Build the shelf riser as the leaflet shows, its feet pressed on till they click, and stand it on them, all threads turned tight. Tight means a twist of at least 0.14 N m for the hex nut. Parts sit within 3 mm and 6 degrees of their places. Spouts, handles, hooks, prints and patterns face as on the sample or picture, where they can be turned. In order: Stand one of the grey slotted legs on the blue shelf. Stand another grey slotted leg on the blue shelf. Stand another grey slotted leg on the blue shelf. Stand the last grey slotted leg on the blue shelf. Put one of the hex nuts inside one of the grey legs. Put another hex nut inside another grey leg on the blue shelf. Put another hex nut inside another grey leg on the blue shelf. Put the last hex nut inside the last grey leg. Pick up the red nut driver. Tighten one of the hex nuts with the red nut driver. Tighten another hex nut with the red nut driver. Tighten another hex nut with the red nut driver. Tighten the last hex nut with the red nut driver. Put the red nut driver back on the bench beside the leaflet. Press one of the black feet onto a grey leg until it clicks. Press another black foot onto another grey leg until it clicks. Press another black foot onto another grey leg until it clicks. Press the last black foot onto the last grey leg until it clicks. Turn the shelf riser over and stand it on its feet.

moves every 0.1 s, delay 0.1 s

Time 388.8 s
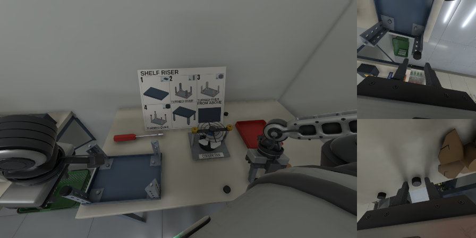C546 R574622286497591458600500493037e619523278 L422585272458591497507500400042e383517242 E474546

R500500500499500500460
R500500500500500500477
hold
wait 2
R499496500
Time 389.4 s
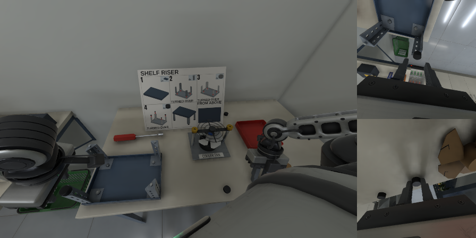C546 R574622286497591458600500493022e619523278 L422585272458591497507500400042e383517242 E474546

R497490500
R490481501500501500500
R482473503500502500500
R473468504500502500500
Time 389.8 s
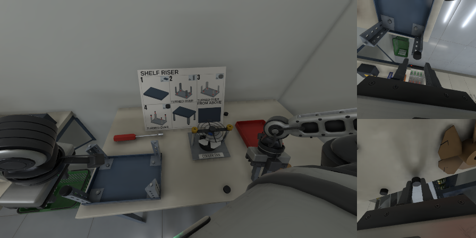C546 R570614286496591458600500491022e620522276 L422585272458591497507500400042e383517242 E474546

R466467504500503500500
R460469505500503500500
R457472505500503500500
R455475506500504500500
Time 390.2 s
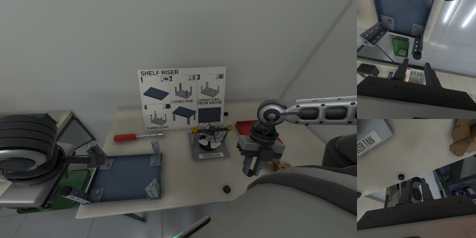C546 R556602288495591459599500488022e618526283 L422585272458591497507500400042e383517242 E474546

R454477506499504501500
R453479506499503501500
R452481506500503500500
R452484506500504500500e464513544
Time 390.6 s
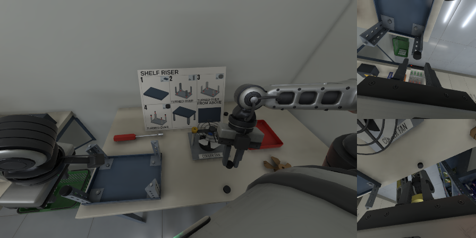C546 R532591291493591459598499482022e607535302 L422585272458591497507500400042e383517242 E474546

R451485507500504501500e460508541
R450487507500504501500e457505538
R450488506500504500500
R450490506500504500500
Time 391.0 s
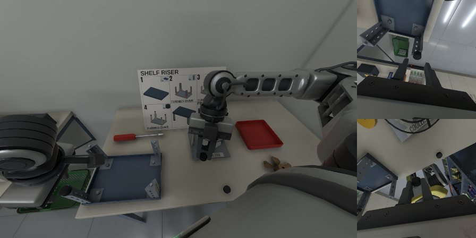C546 R510584294491591459597499476022e588537319 L422584272458591497507500400042e383517242 E474546

R450491506500503501500
R450492507500503501500
R449493507500504501500
R449494507501504501500
